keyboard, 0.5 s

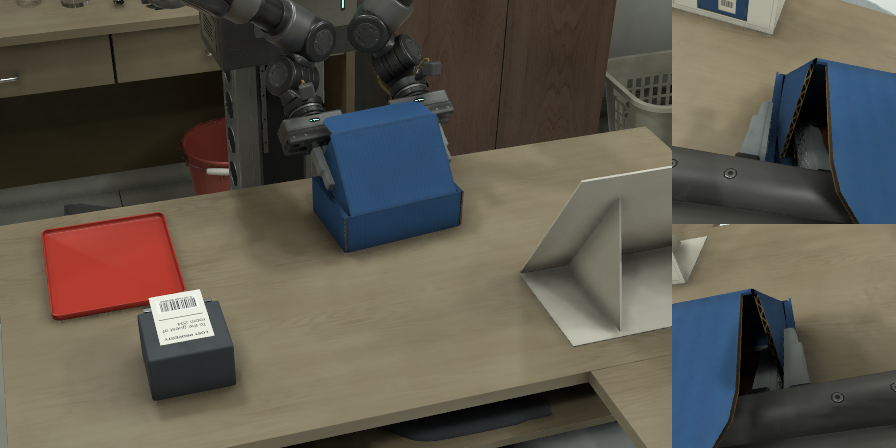R -10 948 1569, 34 54 -77, -91 -3 -42, 3. L 171 950 1646, 31 54 -78, -94 3 -34, 24. Base. Camera 1045, 0 55 83, 100 0 0

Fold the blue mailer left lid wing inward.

R> z2 L> a12 r1 w30
